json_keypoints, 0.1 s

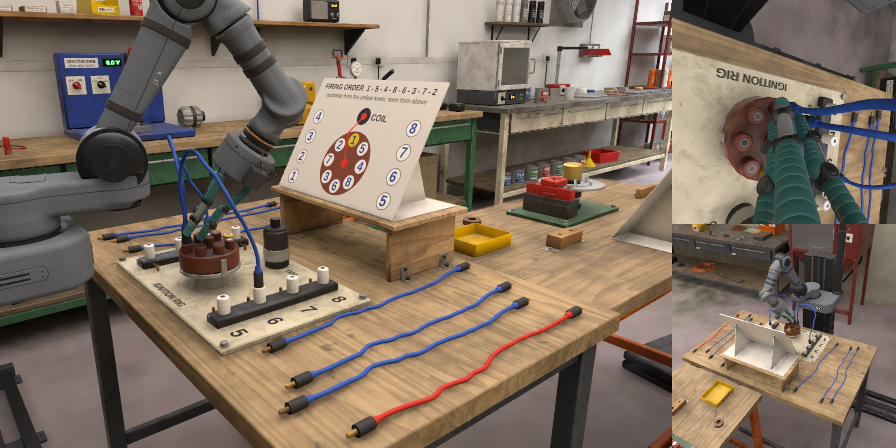R 355 -1 133, -48 36 -80, -70 39 60, 19. Base. Camera -46 -970 446, 58 76 -29, 79 -61 -1
{"arm": {"points": [413.1, -44.9, 228.9, 368.4, -8.9, 121.8, 341.5, 6.2, 145.0]}, "base": [0.0, 0.0, 0.000]}

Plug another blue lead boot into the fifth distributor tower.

{"arm": {"points": [410.4, -43.3, 220.7, 361.5, -6.1, 117.1, 347.1, 1.9, 128.7]}}
